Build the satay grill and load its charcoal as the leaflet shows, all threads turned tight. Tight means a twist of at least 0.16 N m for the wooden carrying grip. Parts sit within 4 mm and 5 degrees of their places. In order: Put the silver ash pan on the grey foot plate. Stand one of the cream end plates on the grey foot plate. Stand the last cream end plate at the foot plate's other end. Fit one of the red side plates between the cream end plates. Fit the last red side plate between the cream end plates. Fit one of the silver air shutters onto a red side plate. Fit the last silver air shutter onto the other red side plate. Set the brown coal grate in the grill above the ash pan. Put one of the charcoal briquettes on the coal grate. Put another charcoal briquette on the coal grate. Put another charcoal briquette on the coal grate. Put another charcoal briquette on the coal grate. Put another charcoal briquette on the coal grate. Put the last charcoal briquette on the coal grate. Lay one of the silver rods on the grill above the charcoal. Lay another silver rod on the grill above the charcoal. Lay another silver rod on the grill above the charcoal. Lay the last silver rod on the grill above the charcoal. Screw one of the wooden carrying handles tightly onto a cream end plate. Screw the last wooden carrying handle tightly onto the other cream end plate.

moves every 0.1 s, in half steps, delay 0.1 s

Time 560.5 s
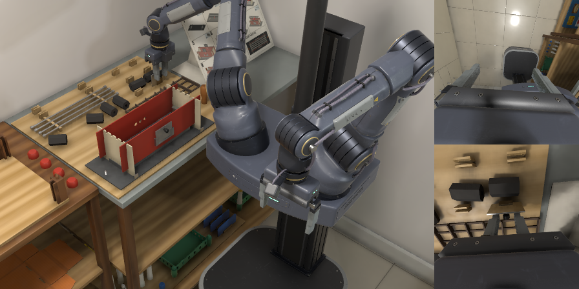C540 R452782687498600501564501577029e515681664 L541726463500600500423500564110e604648504

hold
hold
hold
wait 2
R502474499
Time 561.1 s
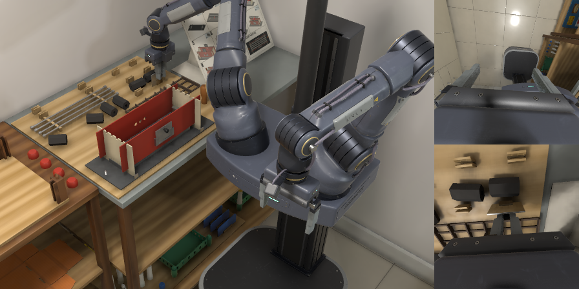C540 R452782687498600501564501577012e515681664 L541726463500600500423500564110e604648504

R502448499
R501428497502498499500
R500424491500492500500e515470477
R496428475500470500500
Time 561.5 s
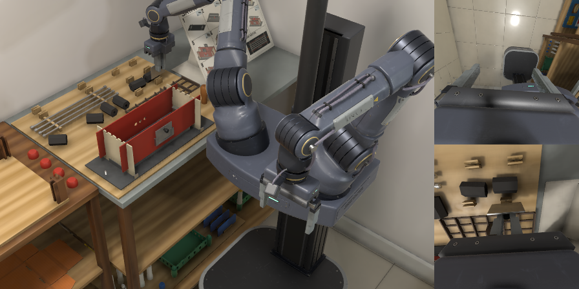C540 R451769687498600502562500578012e517675659 L541726463500600500423500564110e604648504

R493444456500448500500
R488458441499430498500
R487468435499420498500
R485476431500416500500
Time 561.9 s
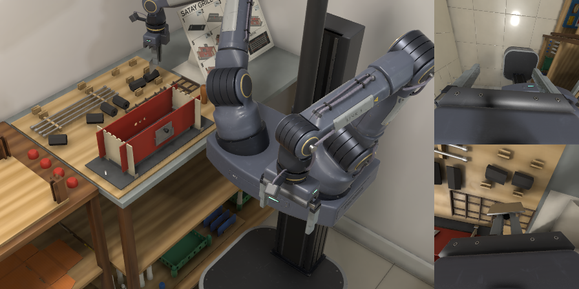C540 R449760676498600500521500598012e520672656 L541726463500600500423500564110e604648504

R487482430500418500500e510510506
R488486432500420500500e506516512
R486490433500418500500e501518515
R486492433500416500500e494518514
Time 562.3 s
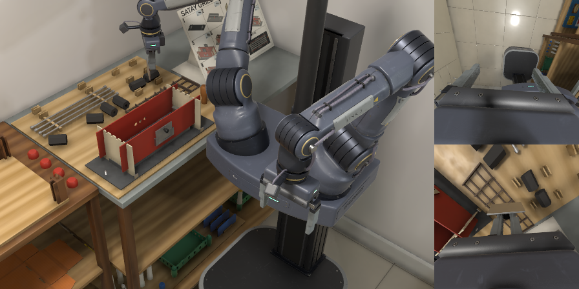C540 R446757662498600500462499593012e522674658 L541726463500600500423500564110e604648504

R486492433500420500500e488518515
R492494441500432500500e488516513
R495496446500440500500e488514513
R498496452500446500500
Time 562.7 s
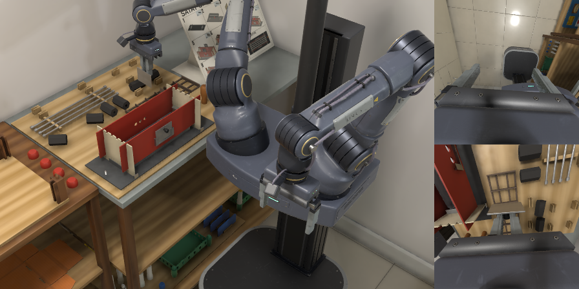C540 R444756649499600499421499561012e520677661 L541726463500600500423500564110e604648504

R495496451500444500500
R491498444500434500500
R488496437500426500500e465522516
R486496433500420500500e456524516
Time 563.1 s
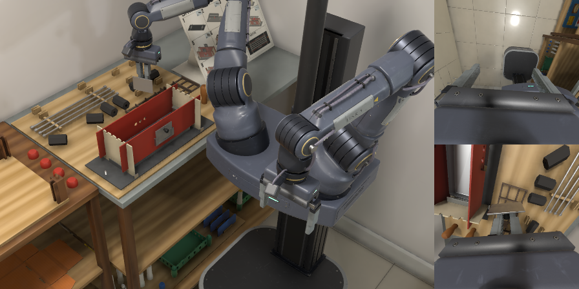C540 R442755637499600499402500518012e515680663 L541726463500600500423500564110e604648504

R487498435500420500500e453522513
R488500432500416500500e447520511
R488502432500418500500e444522509
R488504432500420500500e440520506
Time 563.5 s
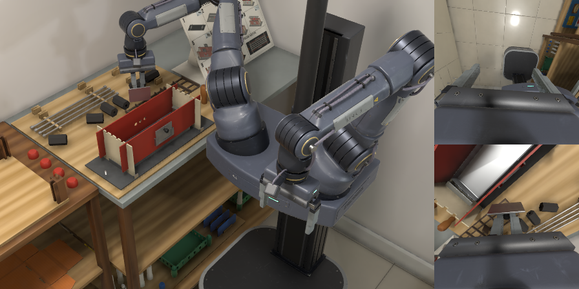C540 R439755623500600500409500460012e504685666 L541726463500600500423500564110e604648504

R491508435500426500500e443520502
R496512448498442501500
R501516463498460501500
R504510482500482500500
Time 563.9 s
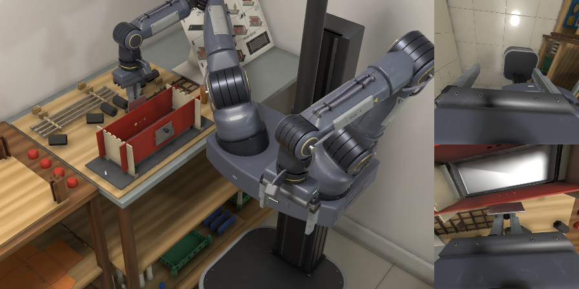C540 R438758612500600499434500425012e494688666 L541726463500600500423500564110e604648504

hold
hold
hold
R499504498
R499512498
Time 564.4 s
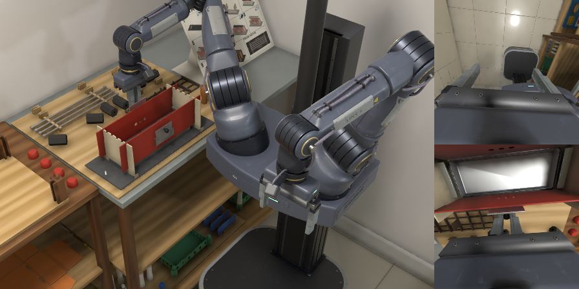C540 R438759611500600500436500424012e493688666 L541726463500600500423500564110e604648504

R501518497
R504522498
R504522498
R504524498
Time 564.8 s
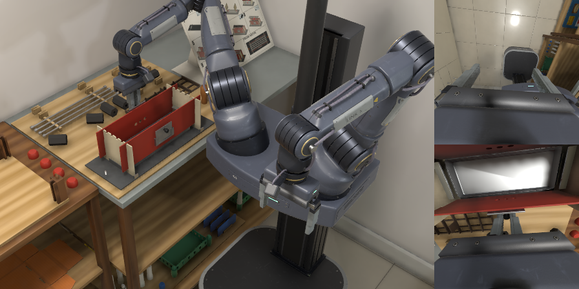C540 R438763611500600500436500424013e491689666 L541726463500600500423500564110e604648504

R502522499
R503520501
R503510501
hold
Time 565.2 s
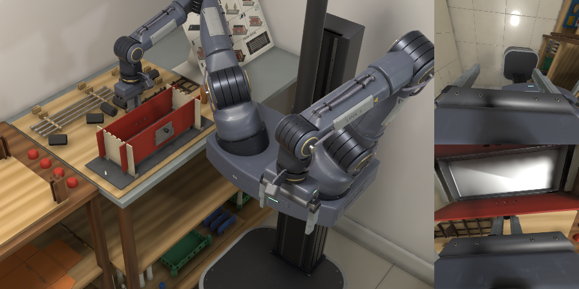C540 R438768611501600500435500424012e490691666 L541726463500600500423500564110e604648504

hold
R500498500500498500513
hold
hold
hold
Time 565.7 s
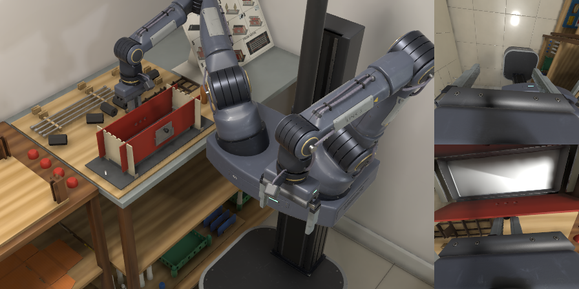C540 R438768611501600500436500423021e490691666 L541726463500600500423500564110e604648504

hold
hold
R499476503500502500500e507496501
R497450508500508500500e517486498
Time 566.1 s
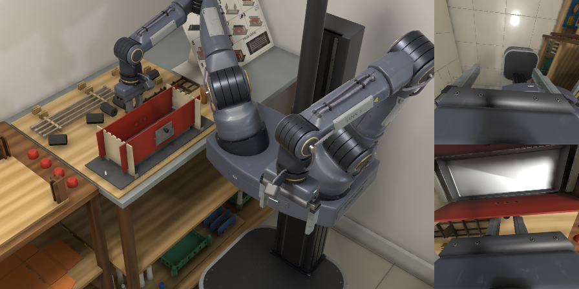C540 R438766611501600500436500423025e490690666 L541726463500600500423500564110e604648504

R504436516500522500500e531474495
R509436522500538500500e541468492
R513450529500552500500e547470492
R515466537500566500500e550472492
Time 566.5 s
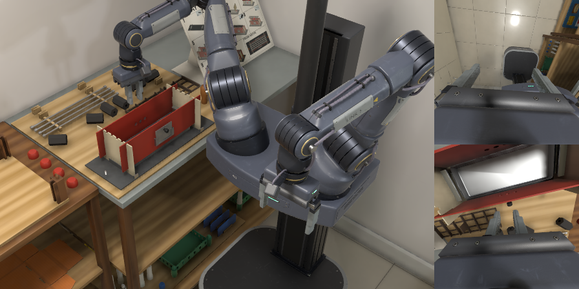C540 R439754616500600500419500442025e499684665 L541726463500600500423500564110e604648504

R516484541500572500500e549476491
R517494545500578500500e548476489
R518502545500580500500e545478486
R518506545500580500500e542476485
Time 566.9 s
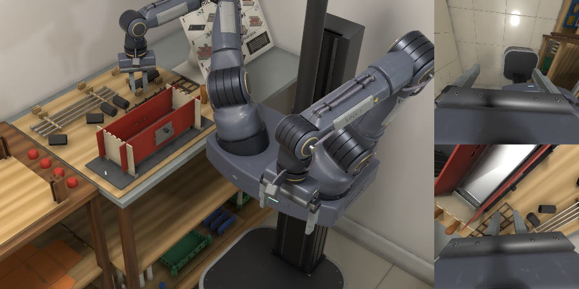C540 R442752625500600499400500494025e509680663 L541726463500600500423500564110e604648504

R517512543500578500500e537478484
R517516545500580500500e534478483
R517518545500578500500e528478481
R517520545500578500500e524478481
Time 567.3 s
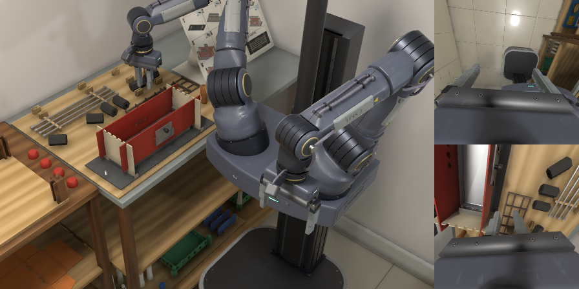C540 R445755634500600499413500548025e516675659 L541726463500600500423500564110e604648504

R517522545502580499500e519478479
R518524545500580500500
R517524543500578500500
R517526545500578500500
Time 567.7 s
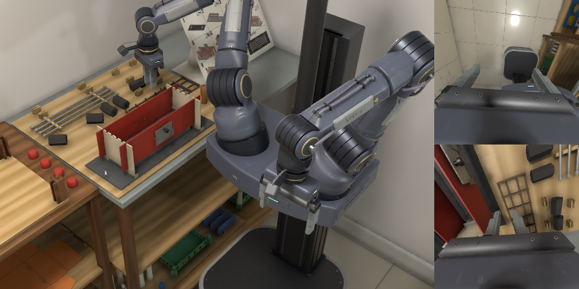C540 R449761644499600499454500589025e520670655 L541726463500600500423500564110e604648504

R516528544500578500500
R518528545500578500500e495486487
R518530545500580500500e493488490
R517530545500580500500e487490491
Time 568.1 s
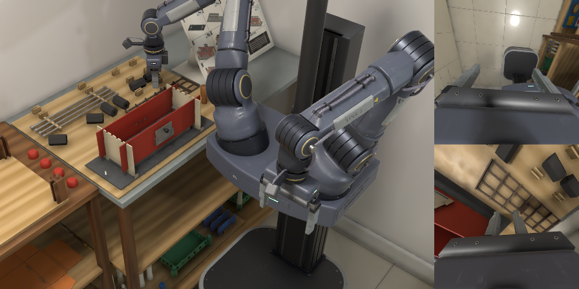C540 R452767653499600499509501600025e519667652 L541726463500600500423500564110e604648504

R516528544500578500500e482490491
R515526542500574500500e484494495
R513522534502560499500e486496498
R509514522502540499500e490498498
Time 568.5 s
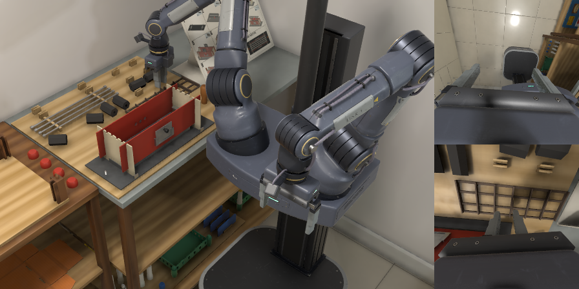C540 R455773662500600500557500582025e516666651 L541726463500600500423500564110e604648504

R505506511500520500500e495498498
Re499500498
hold
hold
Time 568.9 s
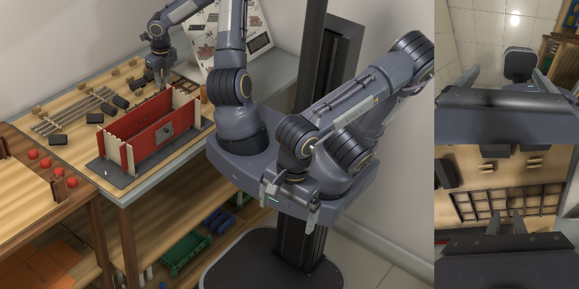C540 R455774663500600500564500577025e515665650 L541726463500600500423500564110e604648504

hold
hold
R502524499
R502548499
R502556499
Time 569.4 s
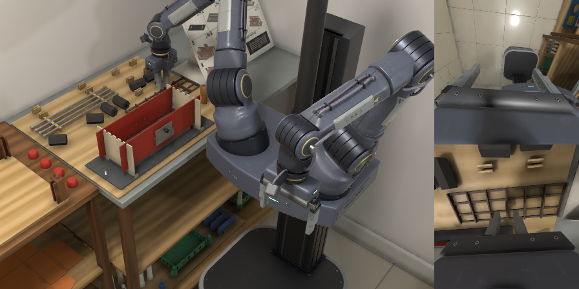C540 R456779663500600500564500577025e513668653 L541726463500600500423500564110e604648504

R502544499
R502524499
R502506499
hold
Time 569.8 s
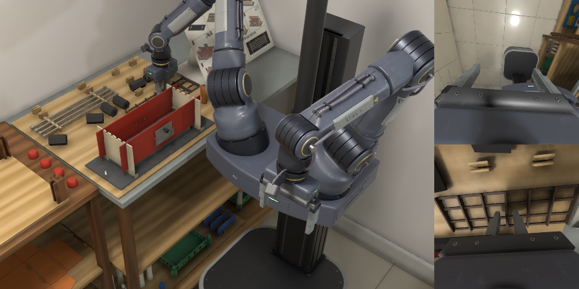C540 R456785663500600500564500577025e511671656 L541726463500600500423500564110e604648504

R502498499500500500474
hold
hold
hold
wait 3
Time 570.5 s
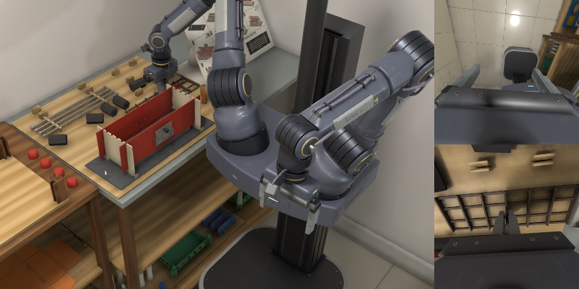C540 R456785663500600500564500577004e511671656 L541726463500600500423500564110e604648504

hold
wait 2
R500480500
R500456500
R502422499
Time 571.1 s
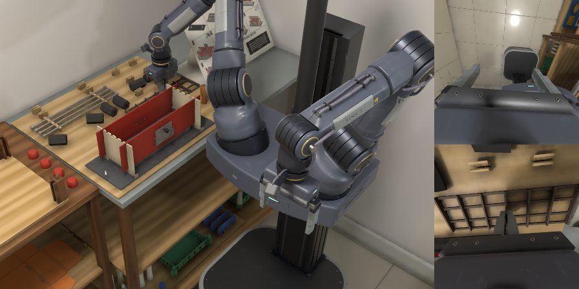C540 R456782663500600500564500577004e512669654 L541726463500600500423500564110e604648504

R504398498e534456451
R502392495e535458450
R499400489e532466452
R500412482e527474457
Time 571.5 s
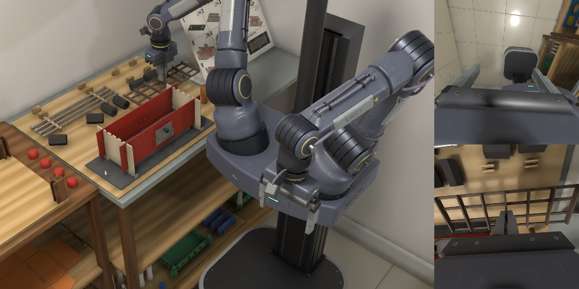C540 R456763662500600500564500577004e520660643 L541726463500600500423500564110e604648504

R499426476e523480466
R499442471e519486475
R498456465e517490480
R499470458
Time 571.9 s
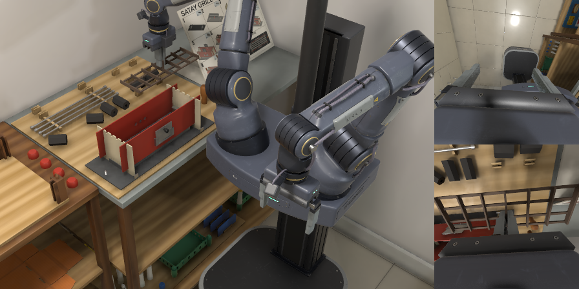C540 R455749657500600500564500577004e524656637 L541726463500600500423500564110e604648504

R498480452
R498490438
R496498421
R496502403
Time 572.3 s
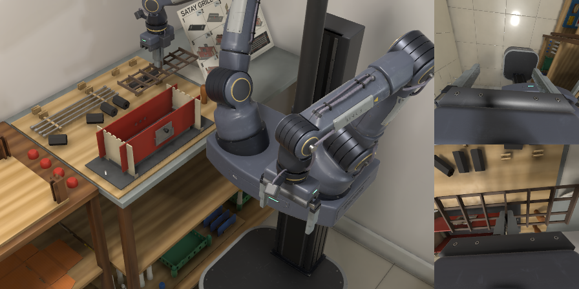C540 R455746645500600500564500577004e525655634 L541726463500600500423500564110e604648504

R494504391e488492490
R494506384e480494492
R493508385e471492492
R493508385e463492490
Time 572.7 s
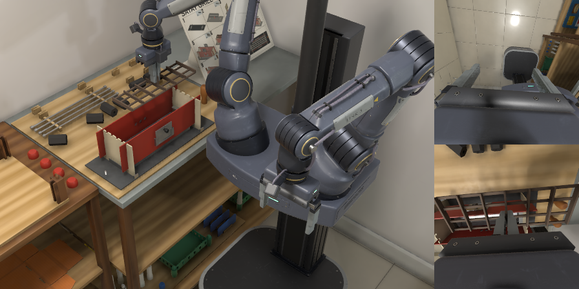C540 R453748623500600500564500577004e521652631 L541726463500600500423500564110e604648504

R494506391e455492487
R497504414e462494488
R497500441e470494490
R498498470e482498496
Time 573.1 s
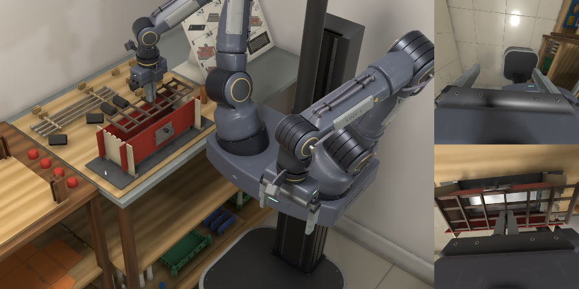C540 R452750603500600500564500577004e513651629 L541726463500600500423500564110e604648504

R499496489500500500500e493500499
R502496499
hold
R501500502
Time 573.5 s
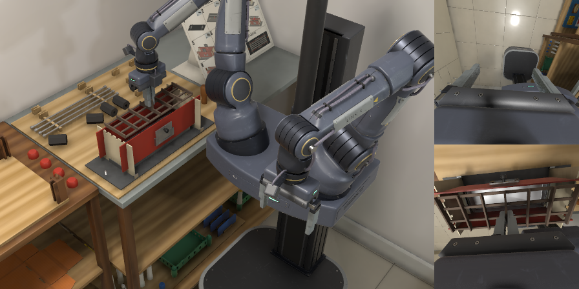C540 R452750600500600500564500577004e512651628 L541726463500600500423500564110e604648504

R501516502
R501532502
R501546502
R503552501
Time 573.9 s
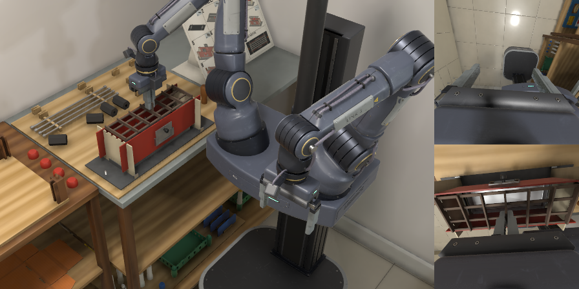C540 R451756600500600500564500577004e508649625 L541726463500600500423500564110e604648504

R502552499
R502552499
R501542502
R501530502
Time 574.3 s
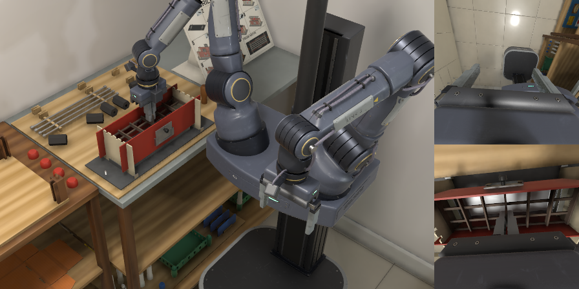C540 R451767600500600500564500577004e497648617 L541726463500600500423500564110e604648504

R501516502
hold
hold
R503500501500500500516
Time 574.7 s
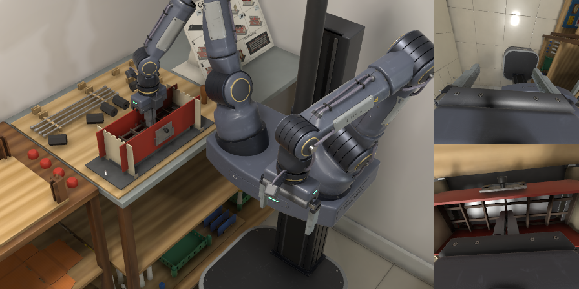C540 R451770600500600500564500577004e494648615 L541726463500600500423500564110e604648504

hold
hold
hold
hold
hold
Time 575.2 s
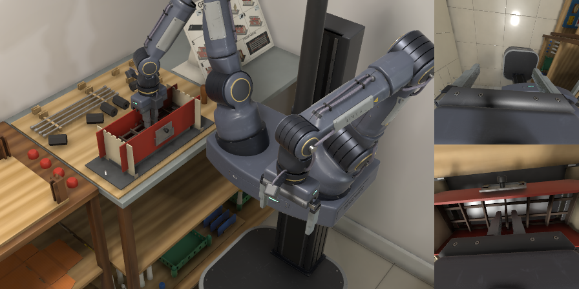C540 R451770600500600500564500577020e494648615 L541726463500600500423500564110e604648504

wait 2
R500476500
R500452500
R496430505498504501500
R488426511500506500540
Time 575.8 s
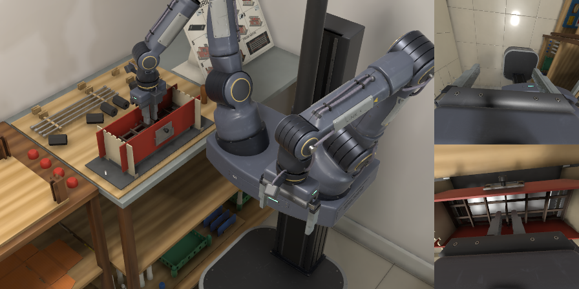C540 R451761600500600500565500576020e503648622 L541726463500600500423500564110e604648504

R472436519500512500540
R455452525500520500540
R439478534500528500540
R427498542500532500533
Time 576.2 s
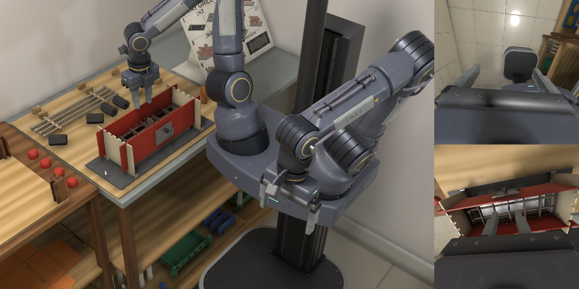C540 R442751605500600500575500567049e504648622 L541726463500600500423500564110e604648504

R418516546500536500500
R416528547500538500500
R416540547500538500500
R417546549501536502500
